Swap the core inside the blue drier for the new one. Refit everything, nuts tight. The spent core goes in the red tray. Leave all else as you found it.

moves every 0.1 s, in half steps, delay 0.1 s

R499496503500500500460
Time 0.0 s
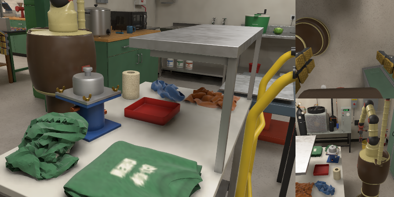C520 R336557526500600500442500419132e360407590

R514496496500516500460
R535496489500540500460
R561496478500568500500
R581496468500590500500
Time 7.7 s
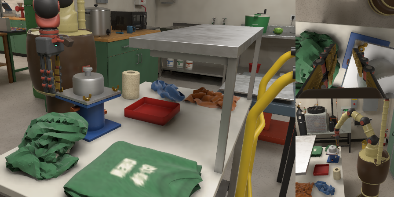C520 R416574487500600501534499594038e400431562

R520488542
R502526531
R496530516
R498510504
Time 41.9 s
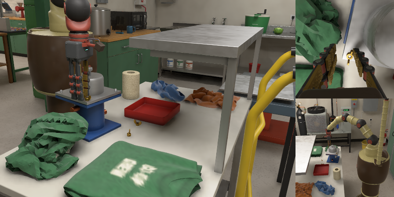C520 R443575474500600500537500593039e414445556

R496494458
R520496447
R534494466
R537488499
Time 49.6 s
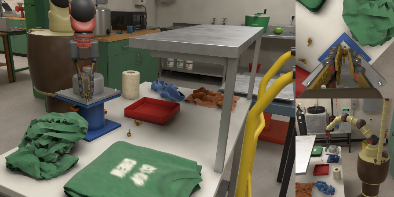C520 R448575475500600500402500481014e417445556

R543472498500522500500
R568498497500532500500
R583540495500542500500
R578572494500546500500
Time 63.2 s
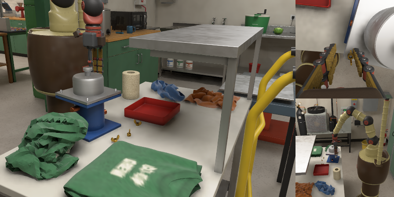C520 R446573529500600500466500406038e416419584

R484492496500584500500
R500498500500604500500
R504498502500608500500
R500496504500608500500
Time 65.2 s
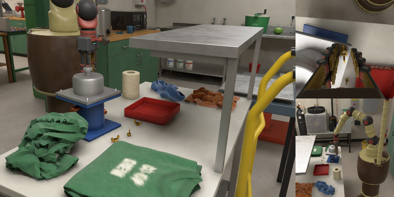C520 R441577527500600501534499594029e414422581

R499494503497500499474
hold
R499496503500500500500
hold
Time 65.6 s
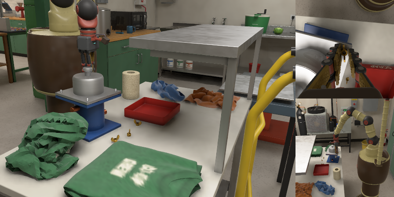C520 R441577527500600500533500594015e414421581

hold
hold
R500498504500494500500
R500498504500460500500
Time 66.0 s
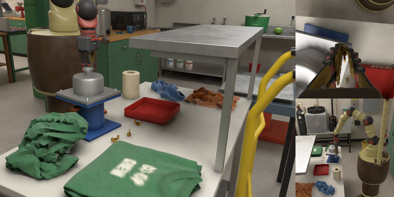C520 R441577527500600500533500594014e414421581

R499498505500424500500
R498498504500404500500
R499498503500400500500
R499498503500400500500
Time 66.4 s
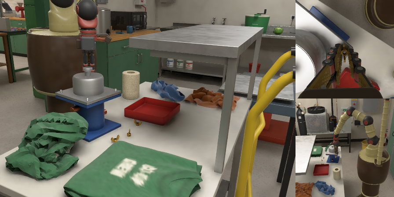C520 R441577527500600500480500598014e414421581

R498496501500400500500
R498496501502400499500
R500496500500400500500
R500496500500400500500
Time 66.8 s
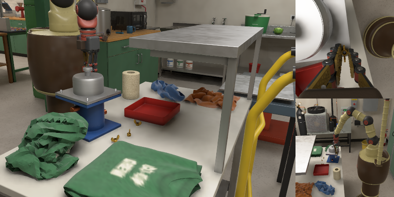C520 R441577527500600500420500561014e414421581

R500496500500406500500
R500498500500440500500
R500498500499476498500
hold
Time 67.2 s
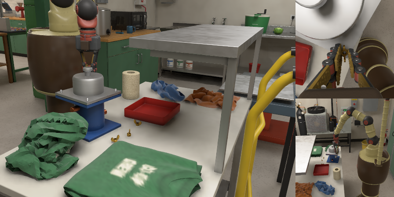C520 R441577527500600500401500511014e414422581

hold
R502496499498460501500
R502496499498428501500
R502492499500442500500
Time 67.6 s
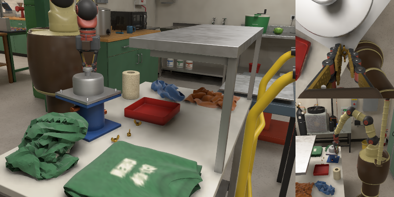C520 R441577527500600500400500492014e414422581

R502488499
R502488499499496498500
hold
hold
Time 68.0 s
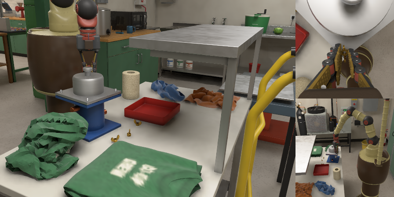C520 R441576527500600501403500474014e414421581

R508470514497498499500
R517452529497494499500
R534450561500490500500
R543470588503488501500
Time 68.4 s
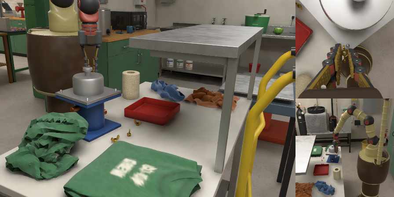C520 R443570530500600499404500471014e413417585

R552488604500486500500
R558502610502484499500
R560508613502482499500
R557510613502482499500
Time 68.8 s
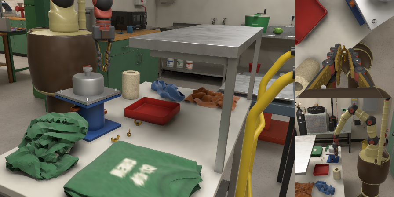C520 R453568549500600499407499463014e418412597

R557510613502482499500
R558510614503482498500
R558510614503482498500
R557510613502484499500
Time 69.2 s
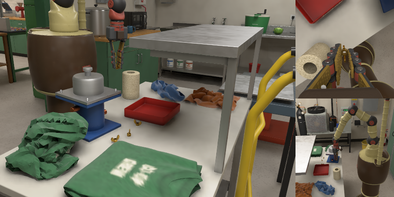C520 R467571575499600499414499449014e425411608

R559510612502484499500
R559510612503482498500
R557512613503482498500
R556516611503482498500
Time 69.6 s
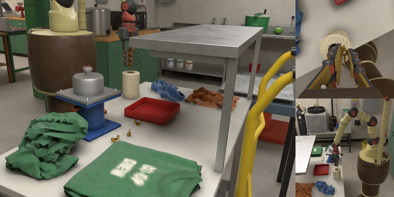C520 R479574599499600499421499438014e433412619

R554526607503484498500
R553542601503484498500
R544568586502482499500
R535592568502482499500
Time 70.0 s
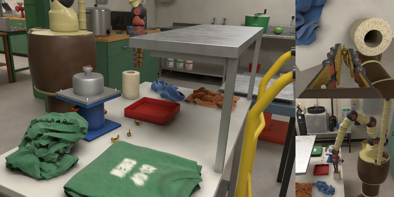C520 R490581621499600499429499429014e443416630

R522610545502482496500
R510614524502484496500
R501604509502486496500
R497586502501488497500
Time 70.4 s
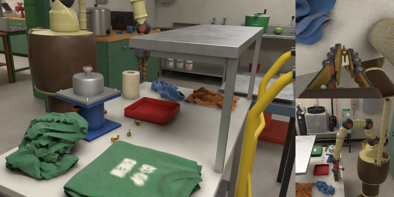C520 R495601629499600500438499422014e459433634

R497564499
R497544499499498498514
R499524498
R497508499
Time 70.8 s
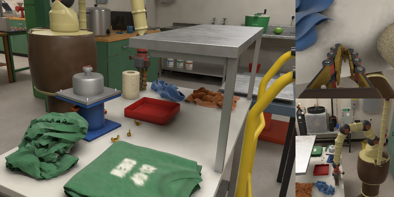C520 R495617629500600500443499418014e466446634

hold
R497496499502500499500
hold
Re518504499
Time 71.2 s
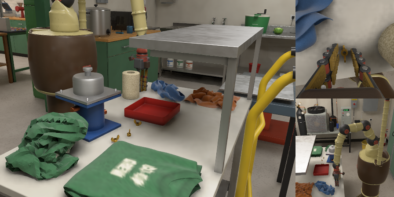C520 R494617629500600500442500418028e466447633

hold
hold
hold
hold
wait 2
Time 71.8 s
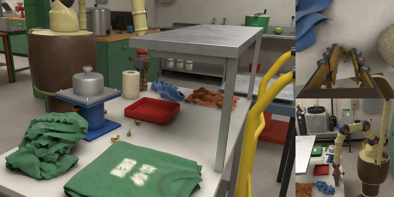C520 R495617629500600500442500418028e467447633

R496496498
hold
hold
hold
R496466500
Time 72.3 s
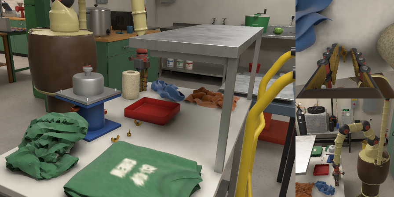C520 R494617629500600500442500418028e467446633

R497432499500500500528
R499394498
R496376498
R494366490
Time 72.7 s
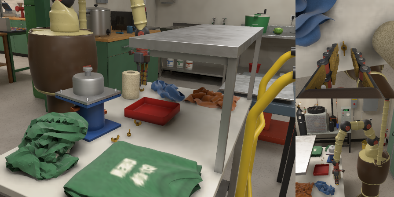C520 R494605629500600500442500418028e461436634

R490368478
R480380454
R471392431
R460416408
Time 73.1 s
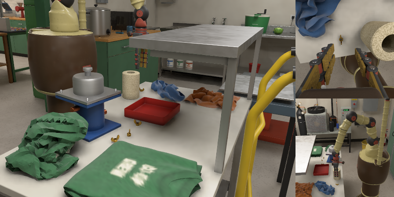C520 R493579624501600500443501418052e445416633

R455436392
R451458381
R448468377498502501500
R448474377
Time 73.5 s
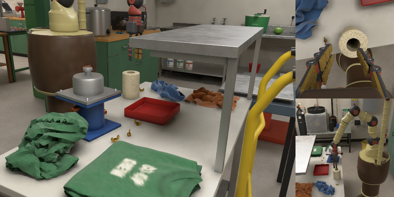C520 R484565603501600501443501418056e432407624

R448472377
R448472377
R446474376
R447474375
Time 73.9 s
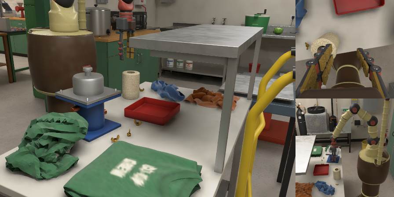C520 R475560578501600501442501418056e424406614

R447474375
R449474374
R448476377
R448472377497502502500
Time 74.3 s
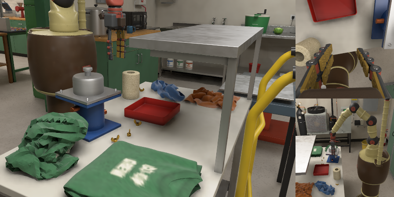C520 R465555552501600501442501418056e419406603

R448474377
R448474377
R448476377
R452478382498502501500
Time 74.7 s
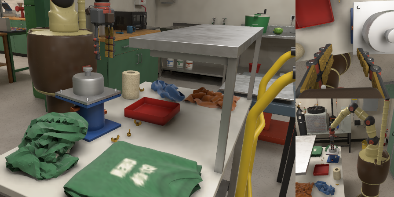C520 R455550527501600501442501419056e414409592

R456486394
R466494418
R475500445
R486500473
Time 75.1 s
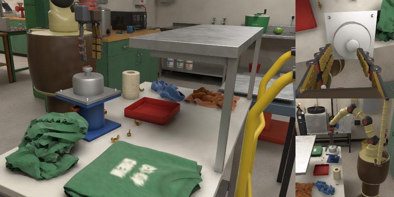C520 R447548506501600501441501419056e411415581

hold
hold
hold
hold
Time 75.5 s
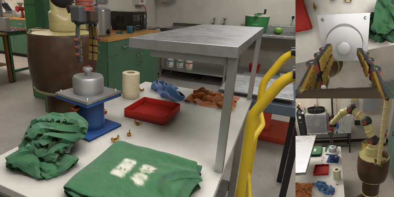C520 R445548501500600500441500419056e411416579

hold
R499498503
R502498503
hold
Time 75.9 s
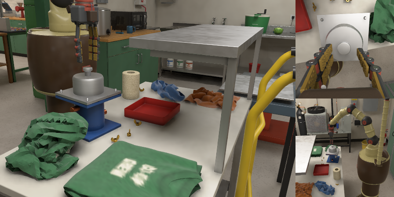C520 R445548500500600500441500419056e411416578

R500496504
hold
hold
R499520503
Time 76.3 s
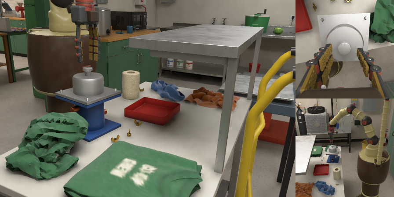C520 R445548501500600500441500419056e411416579

R498544501
R499554503
R498542501500500500460
R498522504500500500460
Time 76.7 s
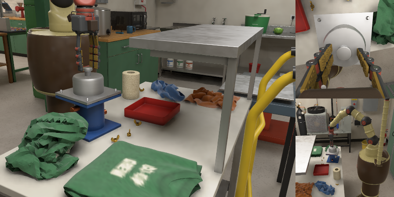C520 R445557500500600500441500419056e412420575

R499506505500500500460
hold
R500496504497500499460
R499496503497500499460
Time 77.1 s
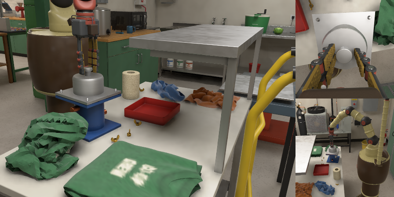C520 R445560501500600500441500419039e413422574

R498496501500500500465
hold
hold
hold
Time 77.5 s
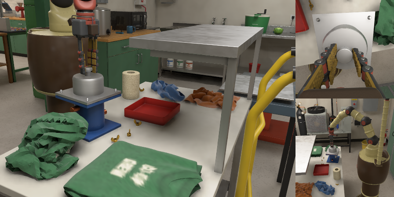C520 R445560501500600500441500419034e413422574

R498468501
R498438501
R500406500
R500390504
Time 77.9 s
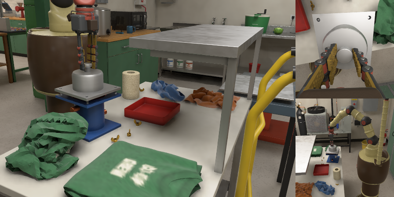C520 R445556500500600501441501419034e412419576

R502396515
R507414528498498501500
R515446556500496500500
R522470580500496500500
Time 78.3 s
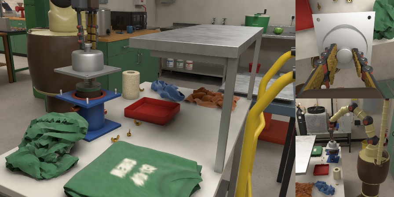C520 R446536504500600500441500419034e409410584

R523492602500494500500
R525500609500494500500
R523508610503494501500
R523514605503494501500
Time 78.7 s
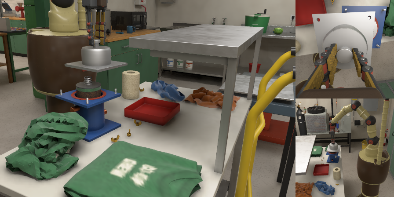C520 R451536525500600499445499417034e408403597

R524526600503494501500
R522536596502494499500
R519554587
R516568574502494499500
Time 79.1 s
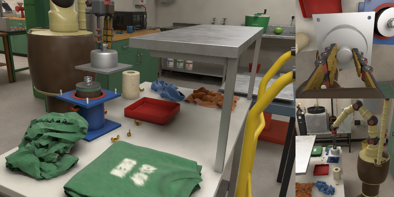C520 R455544545500600499448499414034e410401606

R511584554503494501500
R507592535503494501500e550542459
R503600517502494499500e554556445
R501600506500494500500e551562444
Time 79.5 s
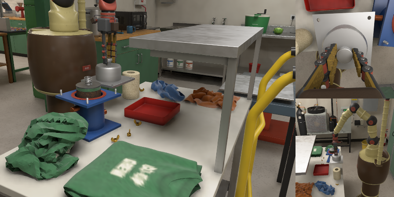C520 R458563555500600500452500413034e417407603

R497598502500496500500e548570444
R497590502499496498500
R497568502499496498500
R497546502500496500500
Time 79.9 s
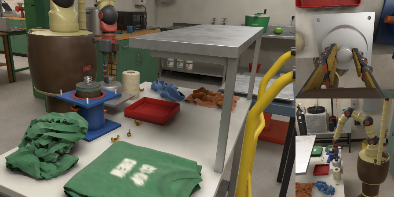C520 R458585556500600500455500411034e427420592

R498518501
R498502501
hold
R498492501
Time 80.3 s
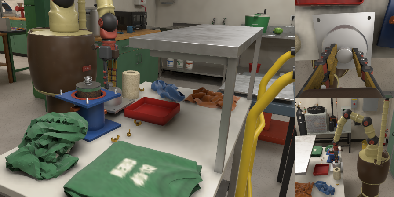C520 R458590556500600500456500410034e429425589

R498494501
R498504501
R498516501
R498520501
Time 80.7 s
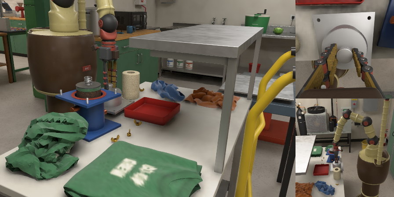C520 R458592556500600500456500410034e430426588

R500520500500500500522
R499510503
R499500503
hold
